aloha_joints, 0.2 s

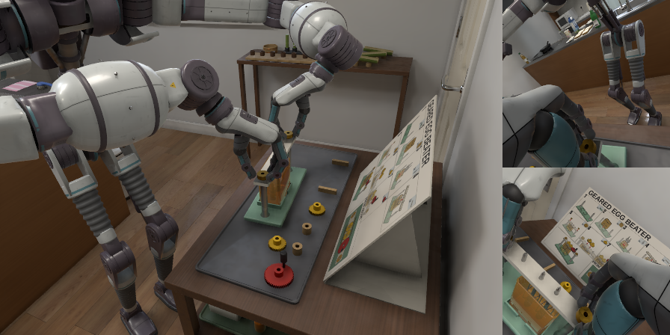R joints 102 30 -95 115 46 -62 61, 636 102 152, 4 3 -100, 82 57 5, 23, tips 21 33 153, 34 76 155, 9 77 155. L joints 90 64 -77 102 121 -87 -91, 561 299 151, -3 -4 -100, 58 81 -5, 19, tips 22 -36 153, 34 -76 155, 9 -76 155. Torso joints 504. Base. Camera 1102 -403 605, -59 60 -54, 74 67 -6
[1.567, 1.117, -1.343, 1.774, 2.104, -1.513, -1.584, 0.16, 0.022, -0.036, 0.153, 0.034, -0.076, 0.155, 0.009, -0.076, 0.155, 1.779, 0.532, -1.650, 2.013, 0.808, -1.082, 1.057, 0.20, 0.021, 0.033, 0.153, 0.034, 0.076, 0.155, 0.009, 0.077, 0.155, 0.504, 0.000, 0.000, 0.000]

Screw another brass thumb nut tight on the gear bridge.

[1.567, 1.117, -1.343, 1.775, 2.104, -1.513, -1.584, 0.02, 0.026, -0.070, 0.140, 0.031, -0.059, 0.148, 0.008, -0.060, 0.147, 1.779, 0.533, -1.651, 2.015, 0.808, -1.083, 1.058, 0.02, 0.024, 0.067, 0.142, 0.032, 0.061, 0.149, 0.008, 0.062, 0.147, 0.503, 0.000, 0.000, 0.000]
